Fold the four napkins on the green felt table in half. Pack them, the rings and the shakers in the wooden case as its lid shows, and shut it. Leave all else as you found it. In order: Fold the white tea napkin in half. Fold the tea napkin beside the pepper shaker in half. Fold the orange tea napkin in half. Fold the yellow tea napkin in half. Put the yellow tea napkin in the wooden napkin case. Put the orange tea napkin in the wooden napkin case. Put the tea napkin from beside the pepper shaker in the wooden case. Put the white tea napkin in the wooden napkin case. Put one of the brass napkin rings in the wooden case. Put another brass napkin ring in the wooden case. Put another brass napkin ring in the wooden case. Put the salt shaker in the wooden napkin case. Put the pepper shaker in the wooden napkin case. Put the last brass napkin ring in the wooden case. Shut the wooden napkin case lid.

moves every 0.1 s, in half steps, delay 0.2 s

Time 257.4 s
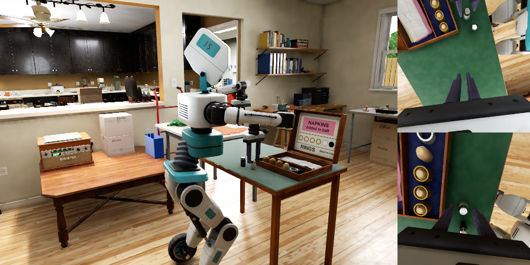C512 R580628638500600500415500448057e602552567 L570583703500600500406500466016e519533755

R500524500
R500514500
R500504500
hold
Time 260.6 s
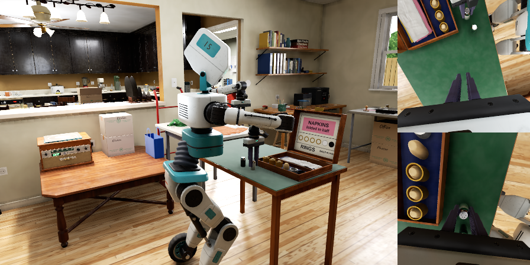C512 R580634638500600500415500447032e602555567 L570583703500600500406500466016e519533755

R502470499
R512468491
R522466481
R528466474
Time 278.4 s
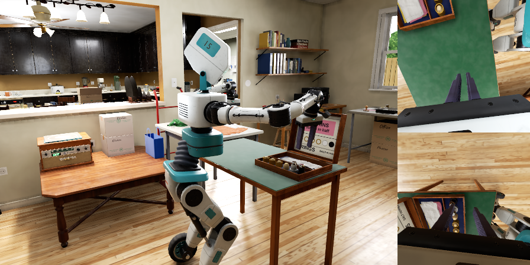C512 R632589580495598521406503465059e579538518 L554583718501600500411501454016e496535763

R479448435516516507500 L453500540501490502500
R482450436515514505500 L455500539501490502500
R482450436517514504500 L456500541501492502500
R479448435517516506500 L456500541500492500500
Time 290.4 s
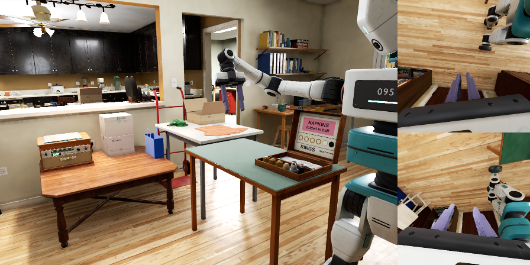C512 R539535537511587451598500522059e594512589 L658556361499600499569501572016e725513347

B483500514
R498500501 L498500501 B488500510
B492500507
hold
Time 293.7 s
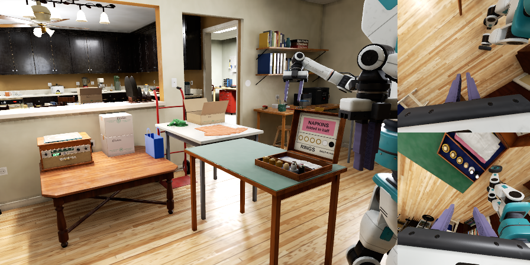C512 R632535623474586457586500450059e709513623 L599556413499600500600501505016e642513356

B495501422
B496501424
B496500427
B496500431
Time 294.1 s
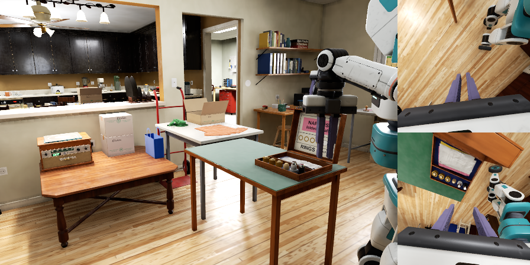C512 R671535633465586464571500430059e744513614 L587556438499600500598501481016e614513372

R500500500 B496500436
B496500440
B496500445
B497500451
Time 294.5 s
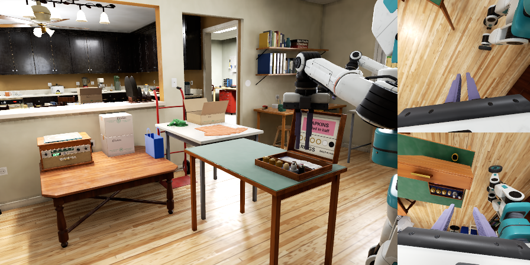C512 R704535634458586473555500416059e773513600 L581556461499600500592501460016e593513391

B497500457
L499500498 B497500463
R497500499 B498500469
B499501476
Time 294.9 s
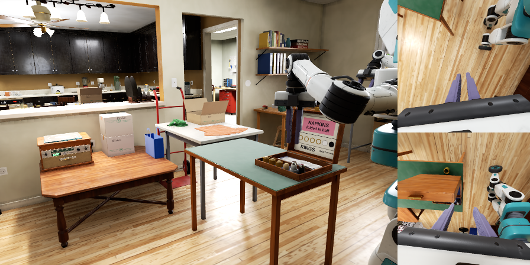C512 R729535630454586480541500409059e791513586 L580556478499600500584501446016e582513407

B499501482
R496500501 L499500498 B499500489
B501499496
L500500500 B509500500
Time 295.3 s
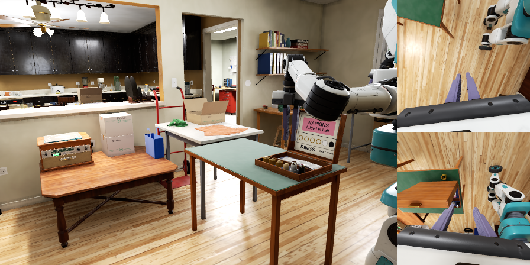C512 R740535627453586483534500406059e799513578 L580556487499600500580501440016e577513416

B523500500
B537500498
B549500497
B555500497
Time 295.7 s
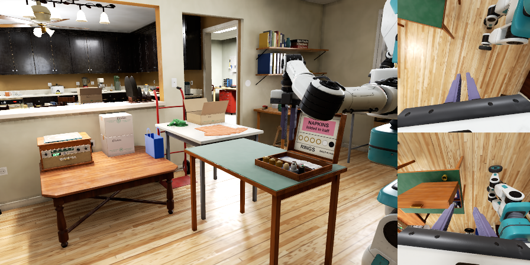C512 R739534630452586484533501406059e797512581 L579555490499600501580501439016e574513420

B557500497
B555500497
B549500498
B538500498
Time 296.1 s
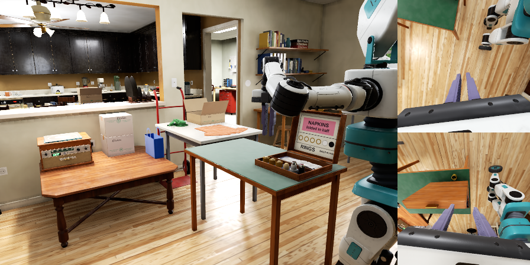C512 R726535649453587484532500405059e784512599 L565556511499600500579501439016e560513440

B524500499
hold
hold
hold
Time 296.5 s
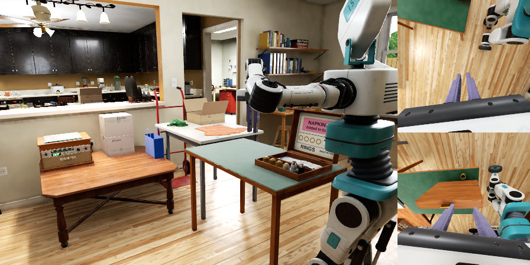C512 R717535663453587484532500405059e775512613 L554556526499600500579500438016e549513455

hold
hold
hold
hold
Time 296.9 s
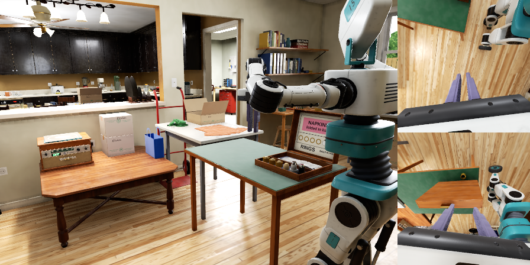C512 R717535662452587484532500405059e775512613 L555556526499600500579501438016e550513455

R498534507500496500506
R498568516500492500500
R499580520500490500500
R499578520500490500500
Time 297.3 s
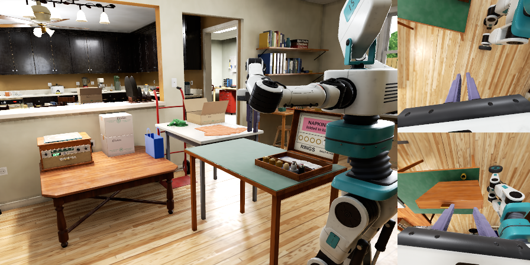C512 R717537663453587484533500406059e775513612 L555556526499600500579501438016e550513455

R499578520500492500500
R499578520500492500500
R499578520502490499500
R496578519502492499500
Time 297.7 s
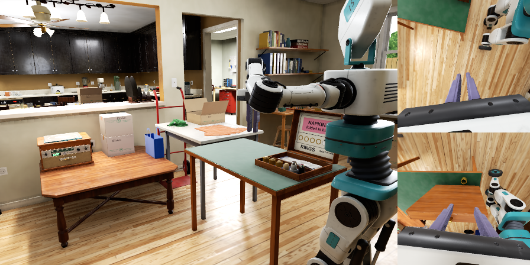C512 R717555667454586480540500408065e774514613 L555556526499600500579501438016e549513455

R494576511502494499500
R490574502500494500500
R491572499500494500500
R491572499502496499500
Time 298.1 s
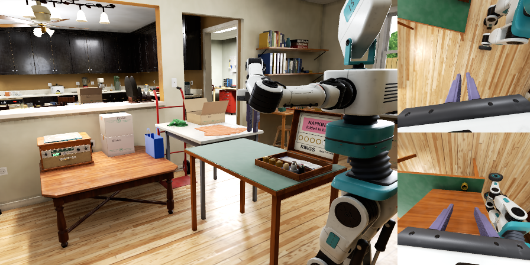C512 R716572671456587477546500411065e772516616 L555556526499600500579501438016e549513455

R489572500502496499500
R489572500500496500500
R489572500500496500500
R489570498500496500500e481510518
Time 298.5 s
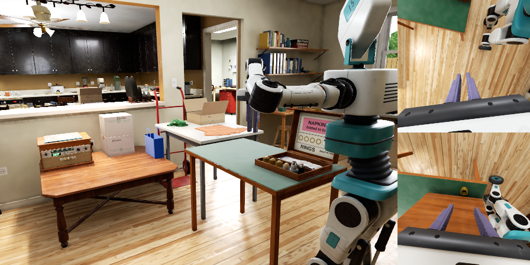C512 R713588671457587475550500413065e770518618 L555556526499600500579501438016e549513455

R485564495502496499500e482508515
R482556492
R480556488
R480556488
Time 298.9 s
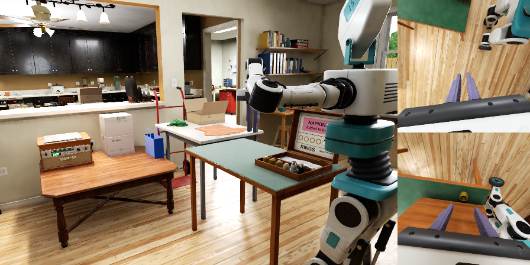C512 R711604670457587473553500415065e765521622 L555556526499600500579501438016e549513455

R480554488
R483550489
R489532494
hold
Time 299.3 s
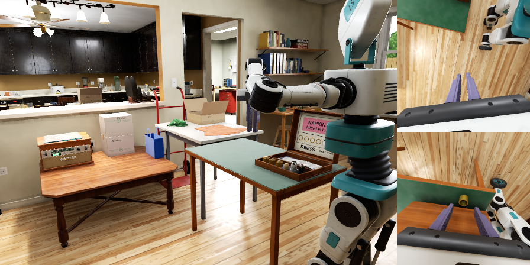C512 R706616668458587474553500415065e763524624 L555556526499600500579501438016e550513455

hold
hold
hold
R495512498
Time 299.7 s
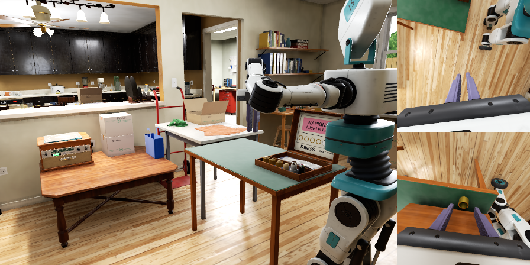C512 R705620667458587474553500415065e762526624 L555556526499600500579501438016e550513455

R487526494
R484530491
R486530492
R486530492
R486530492
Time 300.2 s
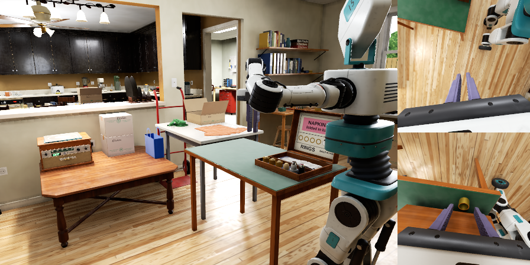C512 R703625666458587474553500415065e760528625 L555556526499600500579501438016e550513455

R488526492e490506506
R489520494e488504509
R490518495
R492520495
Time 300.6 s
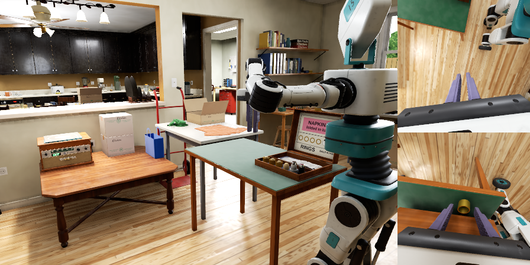C512 R700631664458587474553500415065e757530626 L555556526499600500579501438016e549513455

R491520493
R490516495
R495510498
R499504498
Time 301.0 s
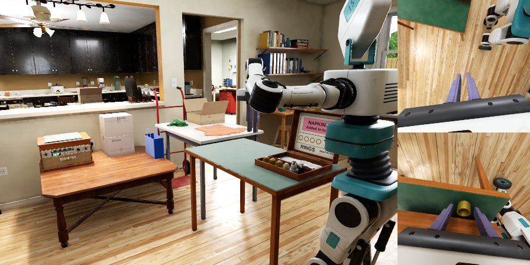C512 R698635663458587474553500415065e755532627 L555556526499600500579501438016e549513455

hold
hold
R500500500500500500495
hold
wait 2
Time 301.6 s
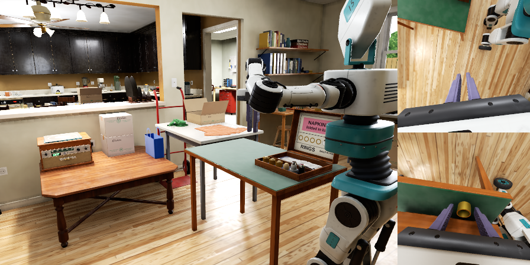C512 R697636662458587474553500415065e755533627 L555556526499600500579501438016e549513455

R500500500500500500495
hold
R500500500500500500495
hold
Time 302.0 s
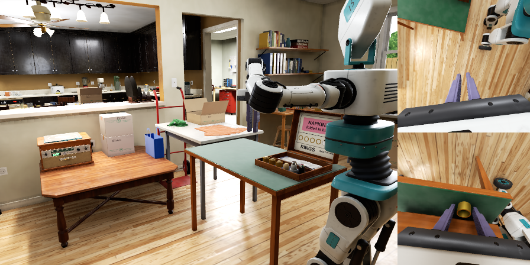C512 R697636662458587474553500415055e755533627 L555556526499600500579501438016e549513455

R500500500500500500495
hold
R500500500500500500495
hold
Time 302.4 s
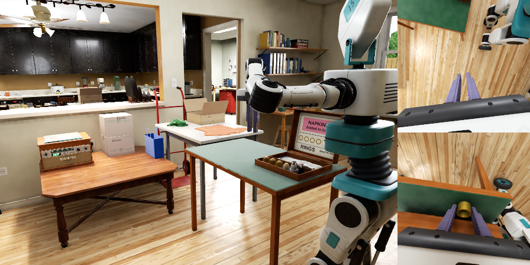C512 R697636662458587474553500415045e755533627 L555556526499600500579501438016e549513455

R500500500500500500495
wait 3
R506484504
R512470508
R514462509
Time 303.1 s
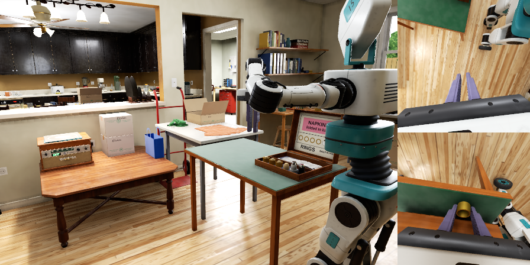C512 R697636662458587474553500415041e755533627 L555556526499600500579501438016e549513455

R516460509
R524446512
R530432516498500501500
R535426519
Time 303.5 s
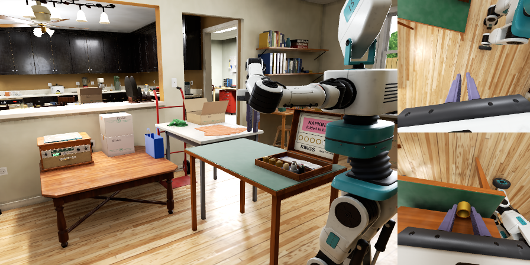C512 R701628664458587474552500415041e758529626 L555556526499600500579501438016e549513455

R535424519
R535426519
R533424517
R525422510500504500500
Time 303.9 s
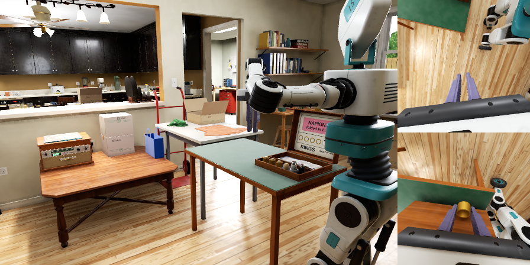C512 R708611668457587474552500415041e764524623 L555556526499600500579501438016e549513455

R519418504500510500500
R513414499500512500500
R513414499498512501500
R513416499498512501500
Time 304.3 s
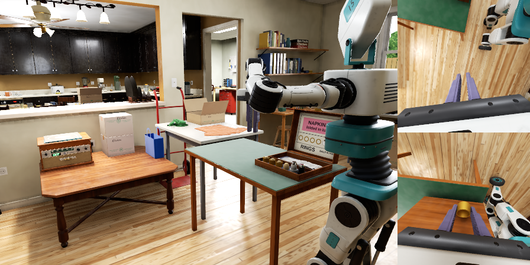C512 R713594670457587476548500412041e769519619 L555556526499600500579501438016e549513455

R513416499500512500500
R514416499500510500500
R512416498498512501500
R498416490498520501500
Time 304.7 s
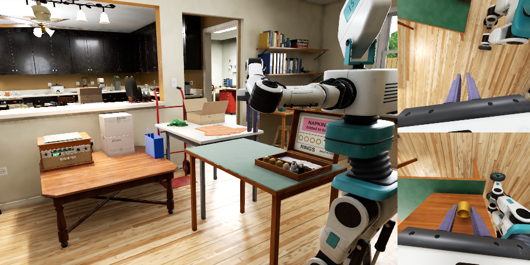C512 R716575670455587481540500408041e774516614 L555556526499600500579501438016e549513455

R486416482500526500500
R481416478500528500500
R478420476499528503500
R466446473499526503500
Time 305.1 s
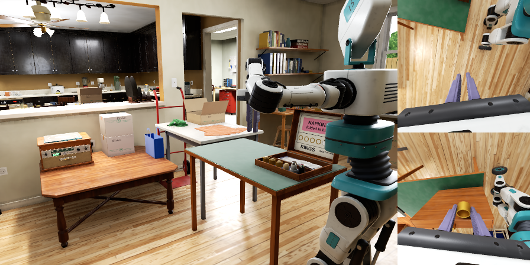C512 R715554667452587490521500402041e779514608 L555556526499600500579501438016e549513455

R452474469498524501500
R445488468498524501500e506508489 Le500498500
R444490466498524501500
R445488468501524502500
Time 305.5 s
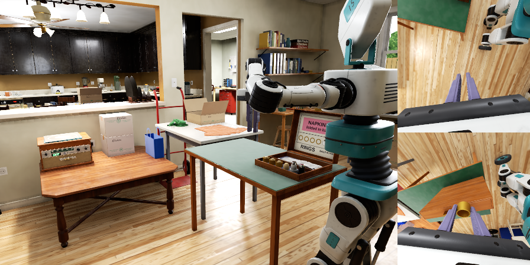C512 R707546661451587498504500400041e780514605 L555556526499600500579501438016e549513455

R443490469500524500500
R433496472498526501500
R422504475498528501500
R416506477499530503500
